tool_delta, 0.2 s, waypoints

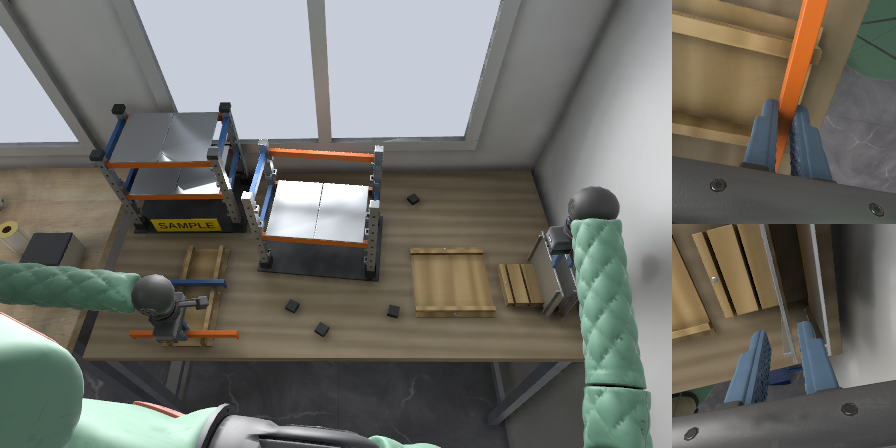R 510 917 547, 9 100 0, 100 -9 -1, 24. L -421 1059 440, 0 100 0, -1 0 -100, 11. Base. Camera 1107, -2 81 59, 100 3 0

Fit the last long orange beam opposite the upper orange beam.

R500500500 L504498477500500500489 B500500500
